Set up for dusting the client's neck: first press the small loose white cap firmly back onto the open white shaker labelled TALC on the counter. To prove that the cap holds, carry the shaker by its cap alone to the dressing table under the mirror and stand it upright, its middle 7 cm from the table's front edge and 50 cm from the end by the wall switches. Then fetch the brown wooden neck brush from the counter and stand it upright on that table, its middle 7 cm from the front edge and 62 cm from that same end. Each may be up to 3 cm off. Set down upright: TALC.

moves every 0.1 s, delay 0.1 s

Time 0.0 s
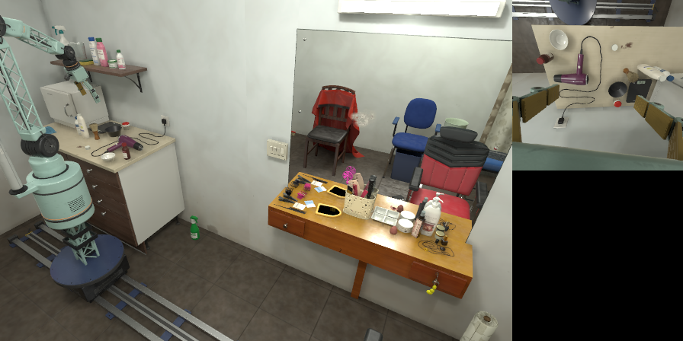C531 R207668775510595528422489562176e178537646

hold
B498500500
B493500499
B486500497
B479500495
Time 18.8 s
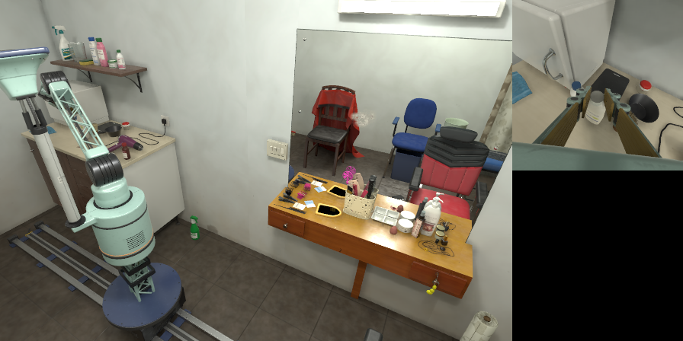C531 R142711829505568573600501492034e212616683

R500467500500500500500
R500451499
R500444499
R504441498
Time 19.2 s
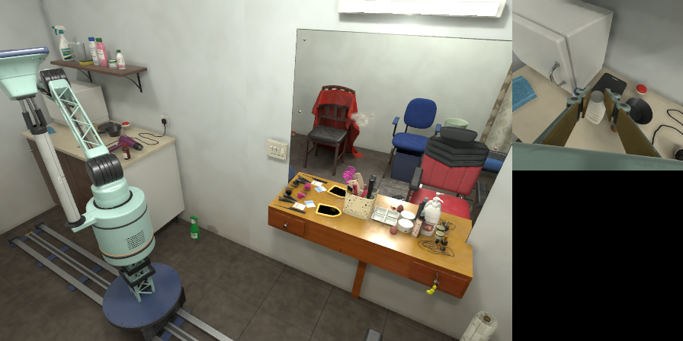C531 R142697829505569572600501492034e214612682

R509443496
R522452491
R535463484
R546477479
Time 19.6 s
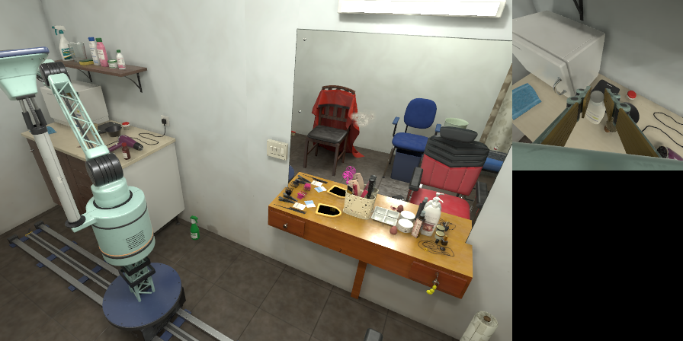C531 R148675826505568573600501492034e219602677

R551490476
R553498476
R553500477
R553499477
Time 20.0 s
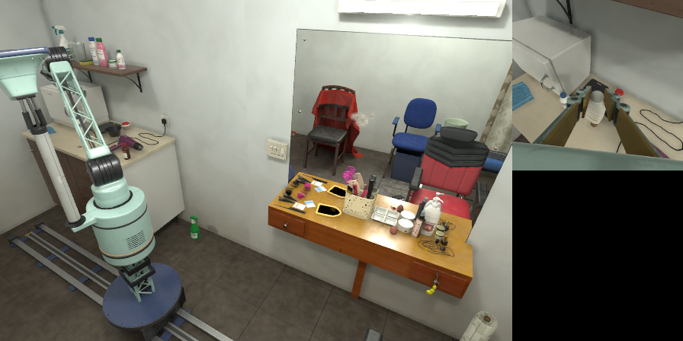C531 R170671816504567574600502494034e235581666

R553500477
R554499477
R553499476
R553499477
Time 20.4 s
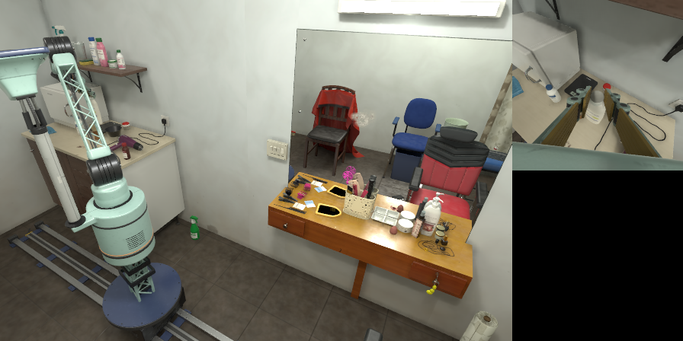C531 R192671806504567574600502494034e249568657

R553500477
R552500478
R548499480
R536499485
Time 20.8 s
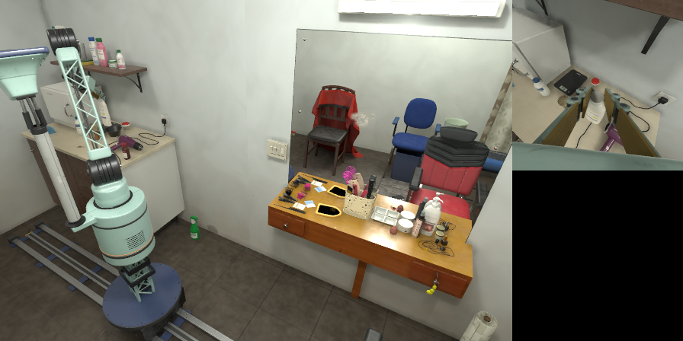C531 R213671796504567574600502494034e263558647

R522500491
R510500497
hold
hold
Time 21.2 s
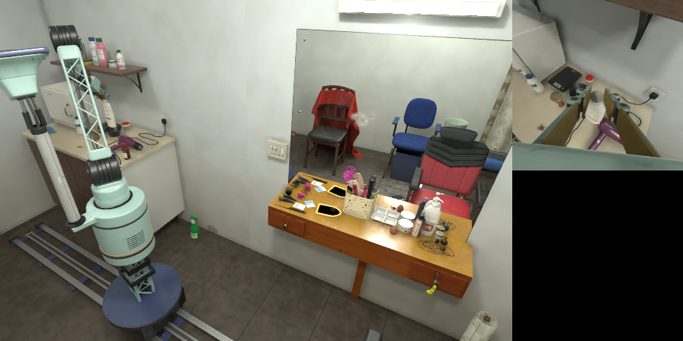C531 R222671792505568573600501493034e269554642

hold
hold
hold
hold
R508499496500501500500
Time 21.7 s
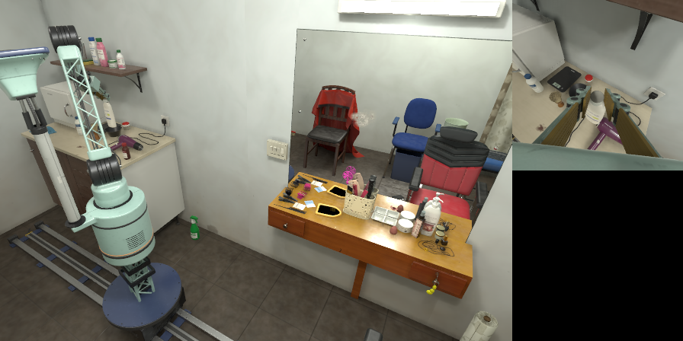C531 R222671792505568573600501492034e269554642

R521499493500503500500
R538499486500505500500
R544495477500506500500
R555502473499508499500
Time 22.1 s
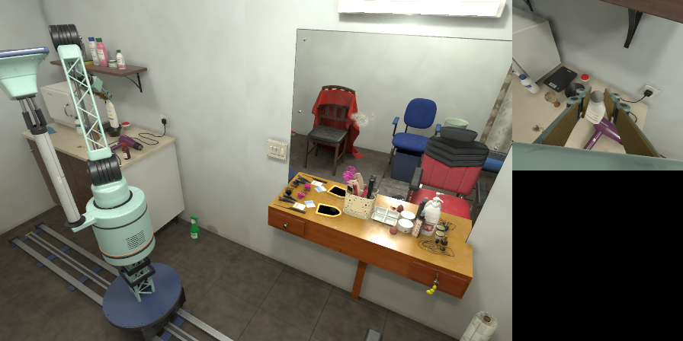C531 R230672789508568573599501488034e272552640

R563497472499510499500
R561499474499510499500
R567502471498511499500
R562503473499511498500
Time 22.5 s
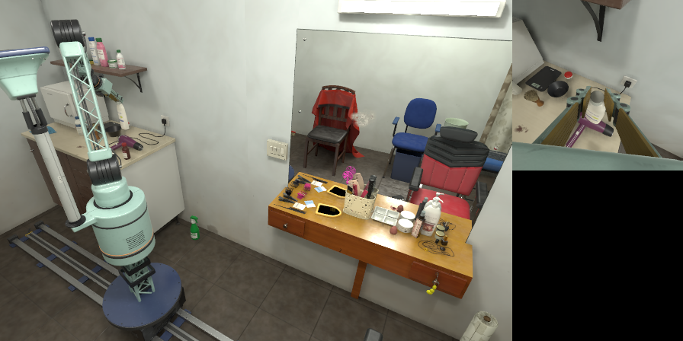C531 R254671778515568572598502478034e282546629

R565505476499511498500
R561502473499511498500
R563507475499511499500
R561508476499511499500
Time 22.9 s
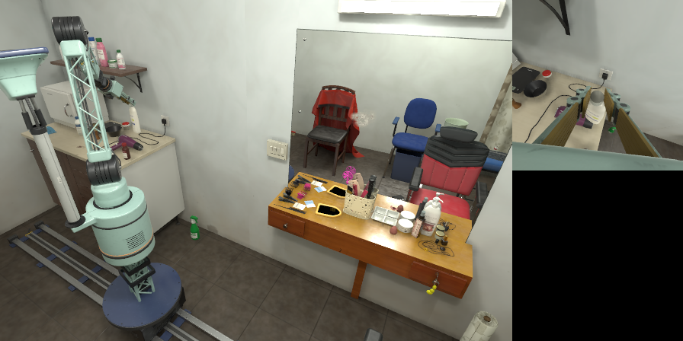C531 R280673766524568569594501466034e291542620

R568510475499512498500
R568510476499512498500
R562513478499511498500
R565514476499512498500
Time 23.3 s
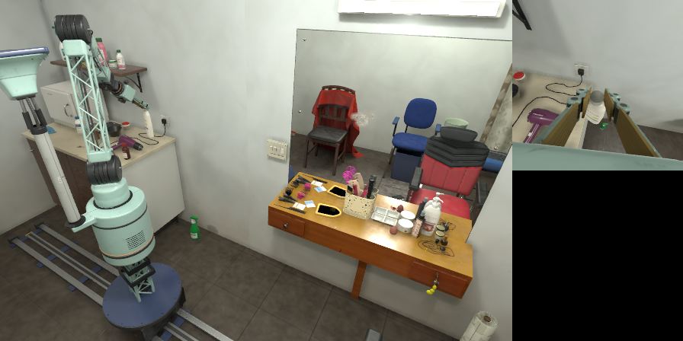C531 R308677756533568565588502453034e298541615

R565518478499512498500
R562519480499511499500
R559520480499511499500
R566520479499512498500
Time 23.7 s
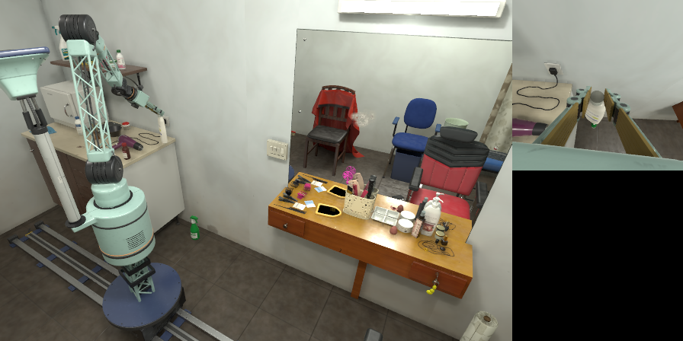C531 R334684746542569559581501441034e303541615

R568514479500512498500
R561514479500511498500
R560520478499511498500
R561522479499511498500
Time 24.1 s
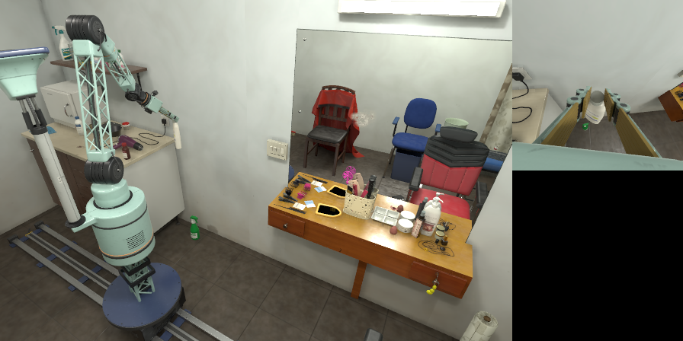C531 R360691737550569553572501430034e310542619

R564511474500511498500
R560512473500510499500
R562518473499510499500
R567517471499511498500
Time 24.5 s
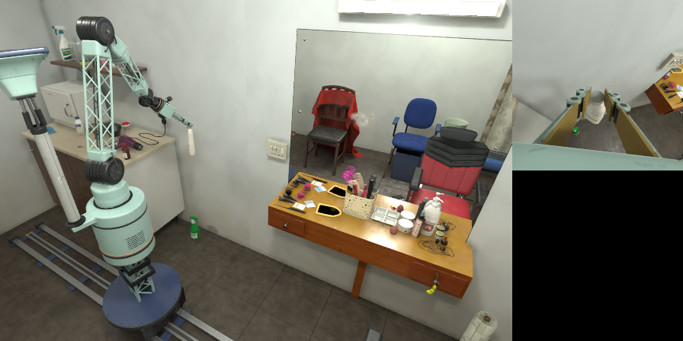C531 R386699727556569546562501422034e319543624

R567508468500511498500
R563506468500510498500
R556512473499509498500
R556513474499509498500
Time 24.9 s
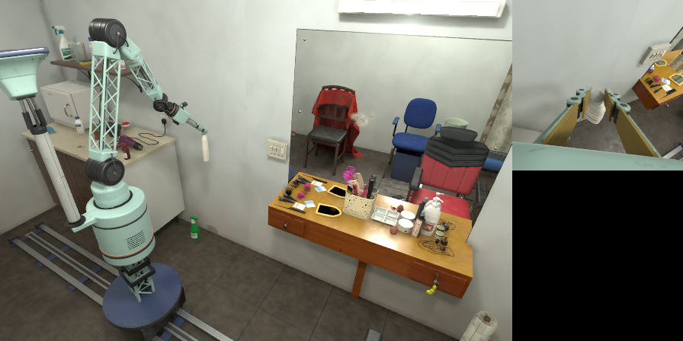C531 R412704714561569538552502414034e331546626

R563507468500510498500
R566503463500510498500
R563514466499509499500
R559511468499509498500
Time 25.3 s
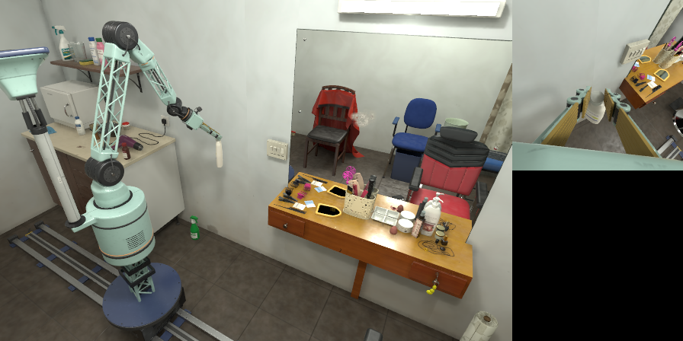C531 R438708701565569531541501409034e344549627

R559507469499509497500
R560501465500509498500
R557507469500508499500
R559503467500508498500
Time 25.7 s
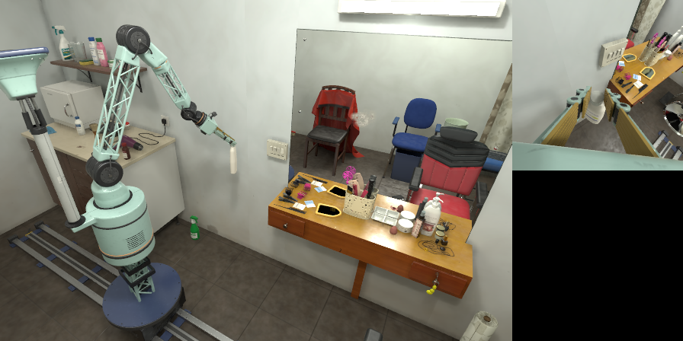C531 R462712687569569523531501405034e358553626

R562509461499509498500
R559506465499508498500
R560505465500508498500
R555501467500508498500
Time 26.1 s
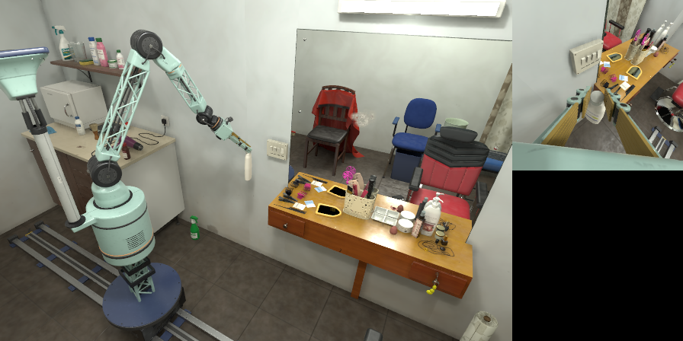C531 R487716672570570516521501402034e373558623

R560503463500508498500
R561508464499508498500
R560507463499508498500
R561505463500508498500
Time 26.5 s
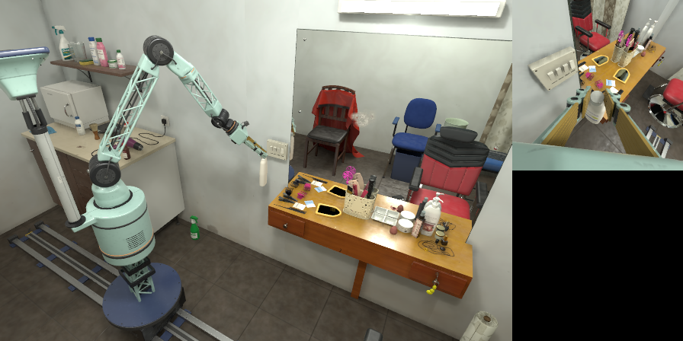C531 R511718657571570508510500401034e387565619

R559503463500508498500
R557504468500507498500
R557508469499507498500
R560501464499508497500
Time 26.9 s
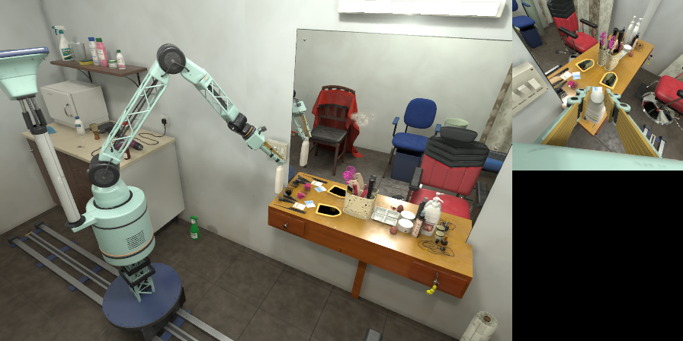C531 R535721642571570501500501400034e402573614

R561499461500508497500
R559502466500507498500
R560508467499507498500
R560502467499507497500
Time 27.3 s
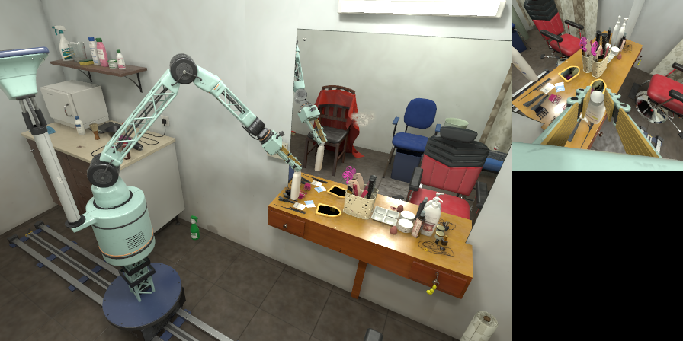C531 R560723626571570493489501401034e416584609

R560503464499507497500
R559499465500506497500
R559504471500505497500
R557506473499504497500
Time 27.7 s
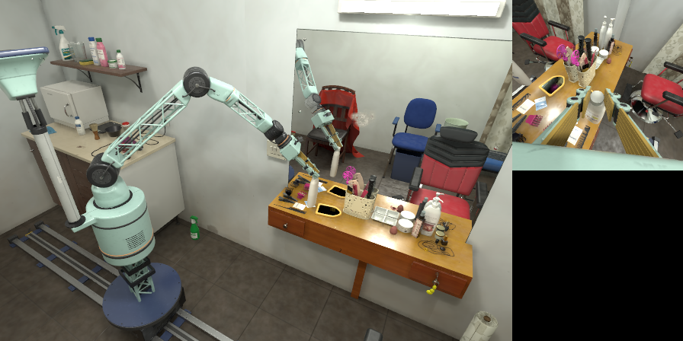C531 R584726612570570486480500402034e430598605

R556510479499503497500
R556512475499503497500
R553509482
R552506481500501496500
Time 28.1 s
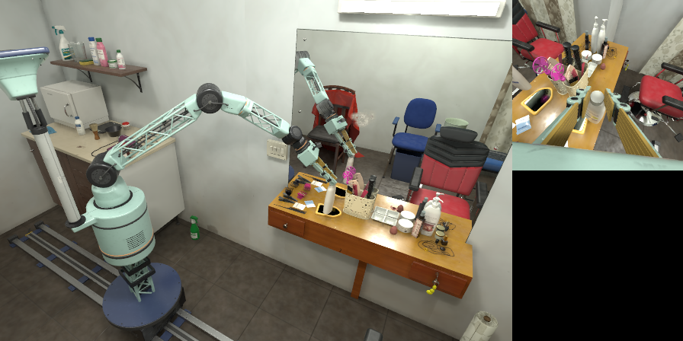C531 R606731602568571482474500403034e444617601

R549505485
R544505480499501496500
R537507484
R525504490
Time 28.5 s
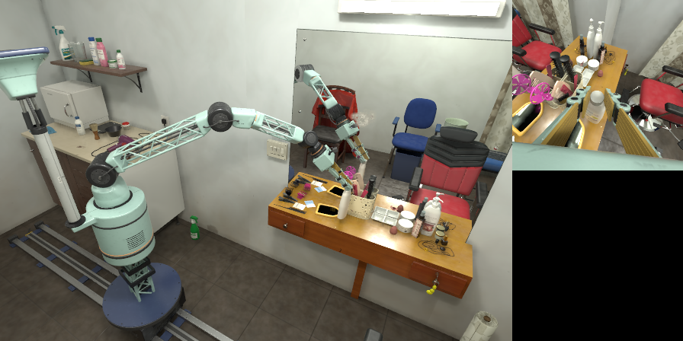C531 R625734594568571481473500404034e456639597

R514501498
R507499500
R504500501
R502503500500500500500
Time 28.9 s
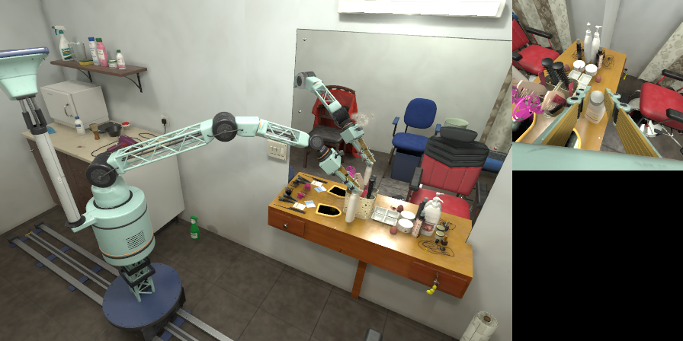C531 R632736591570568480472500404034e459649596

hold
R500501500
hold
hold
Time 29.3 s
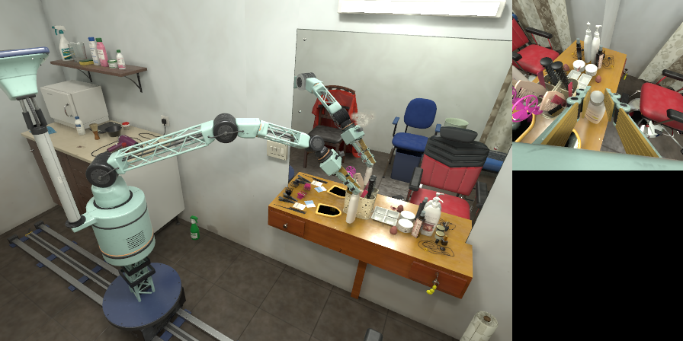C531 R633737591570568480472500404034e460650596

hold
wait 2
R499504500
R498510500
R498517500
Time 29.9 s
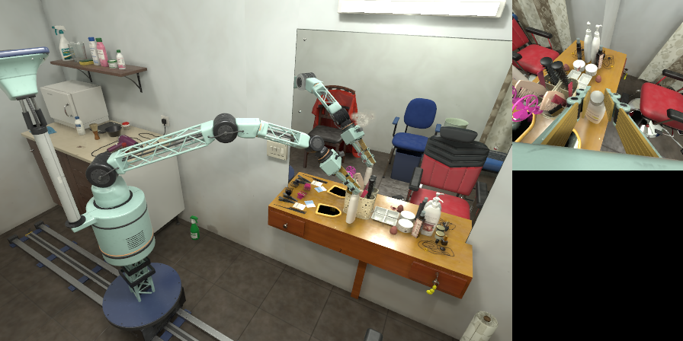C531 R633738591570568480472500404034e460650596

R498519500
R499515500
R499509500
R499504500
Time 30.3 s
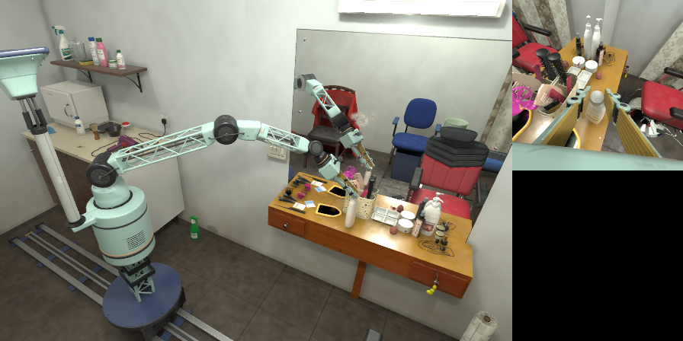C531 R632745591570568480472500404034e460653596

hold
hold
hold
R501501496501501500530
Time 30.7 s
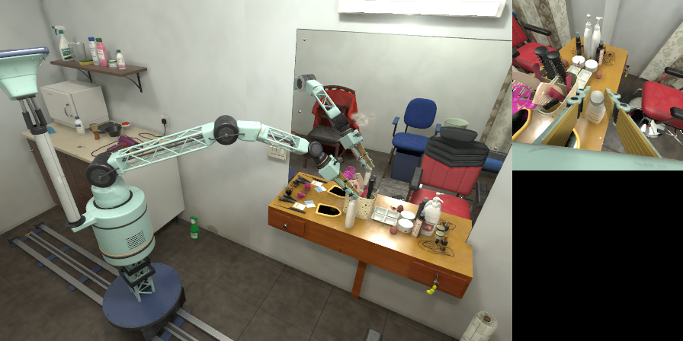C531 R632746591570568480472500404034e461653596

hold
R500501498500500501500
hold
R500499500
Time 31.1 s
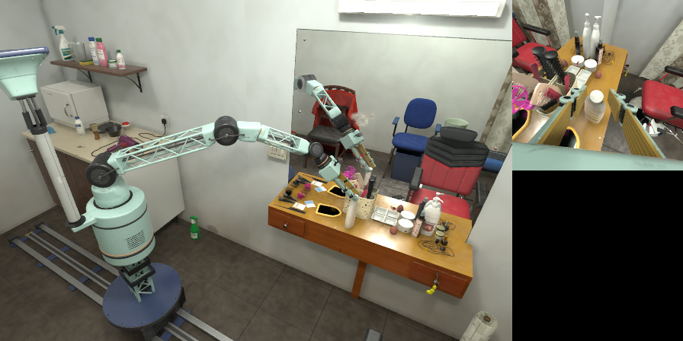C531 R632746590570569480472500404062e461654595

hold
R498497501
R493493502
R485485504
R476478507
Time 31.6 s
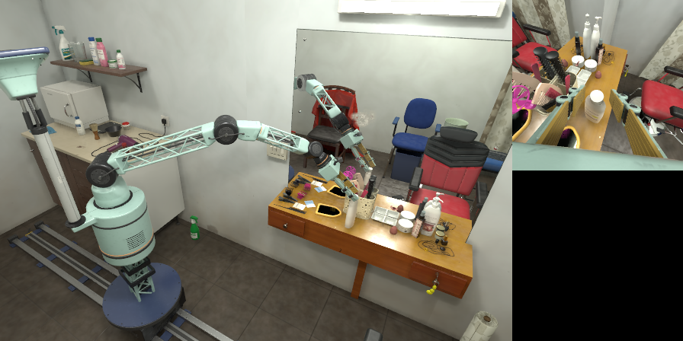C531 R631745590570568480472500404064e460651596

R466474512
R459477517
R456485520
R454492522
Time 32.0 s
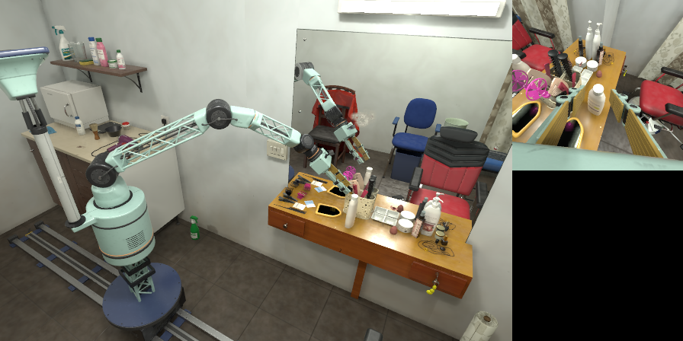C531 R618736595571567480473501404064e451630598

R455497523
R458498523
R466499518
R475500513
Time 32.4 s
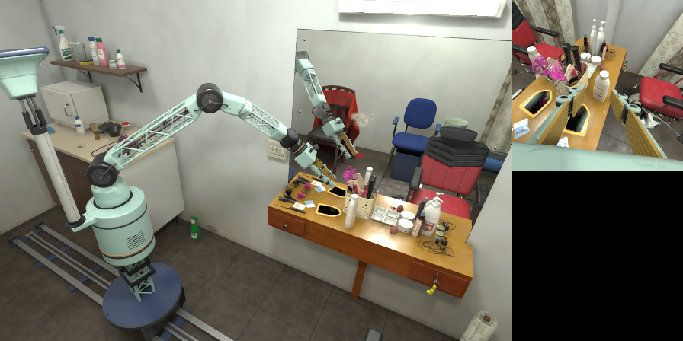C531 R600733605571567480473501404064e441613604

R486501506
hold
hold
hold
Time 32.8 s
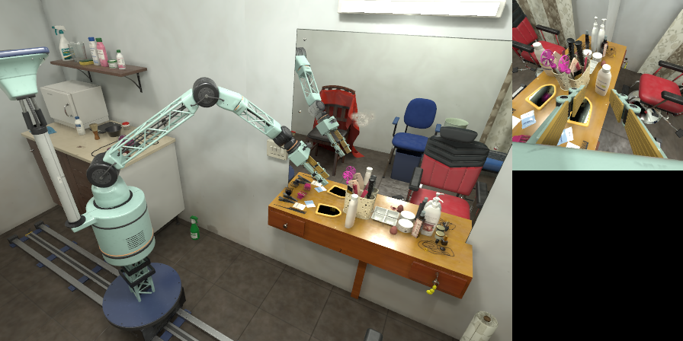C531 R593733609571568480472500404064e438609606

hold
R493500505500499500526
R483499510500498500500
R467497520500496500500
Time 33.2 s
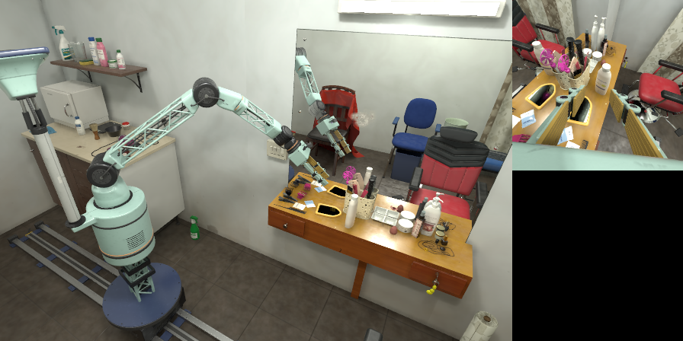C531 R592733609570569480472500404064e438608606

R454498528500494500500
R444498533500493501500
R439498534500492502500
R437498535500492502500
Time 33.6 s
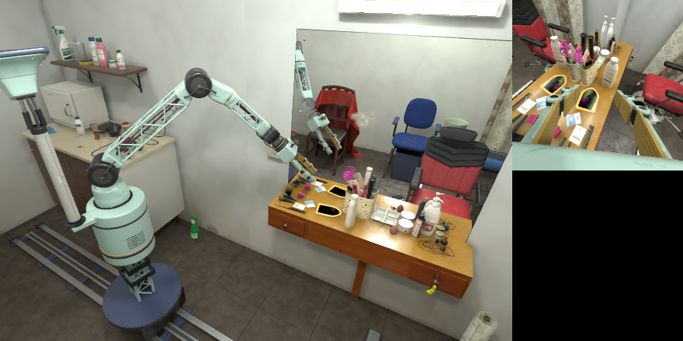C531 R575732620573567486480501402090e428597610

R437499536500492502500
R437500536500492502500
R437500535500492503500
R437499535499492503500
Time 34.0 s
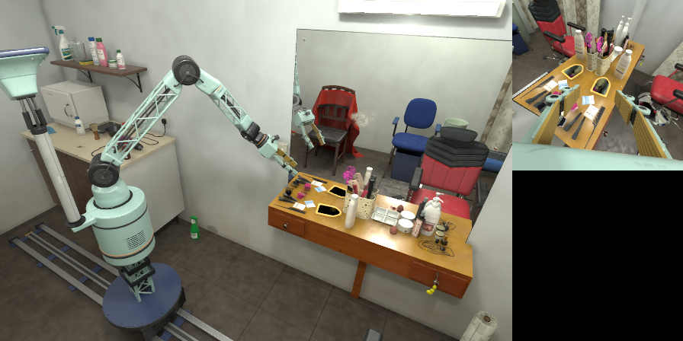C531 R549730636574567495493501400090e414584616

R438499536499492503500
R439499536500492502500
R439499535500492502500
R439498536500492502500
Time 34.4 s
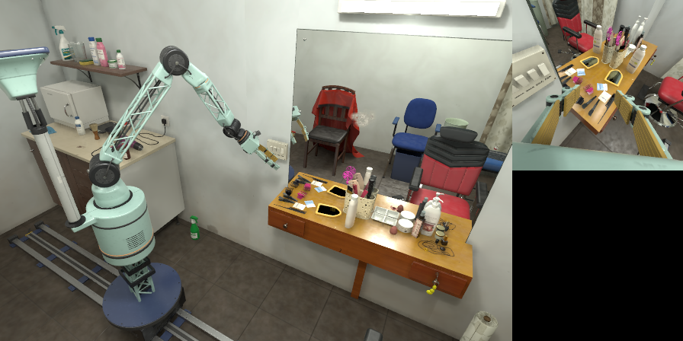C531 R523729652574568503505500400090e400574622

R438498537500492502500
R439497536500491502500
R439498536500491502500
R439498536500491502500
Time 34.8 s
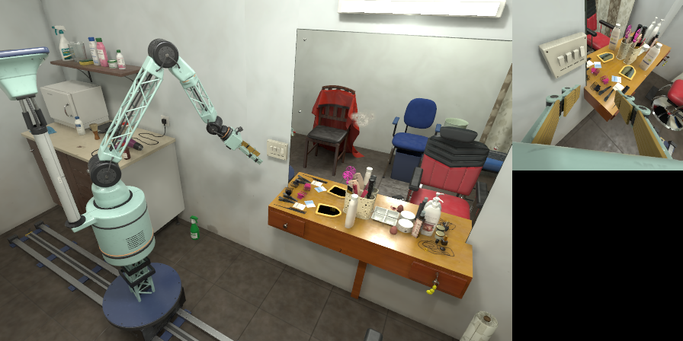C531 R497728667573568512516500401090e387567628

R439498537500491502500
R439498537500491502500
R438498537500491502500
R438497536500491502500
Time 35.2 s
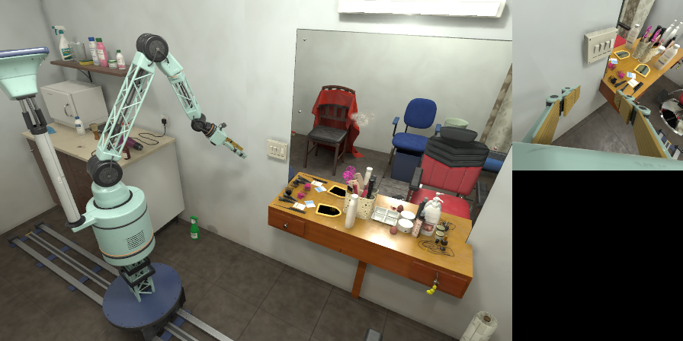C531 R471727682570568520528499404090e373562634

R437497535501490502500
R437497536501490502500
R438497536501490501500
R437498535500490501500
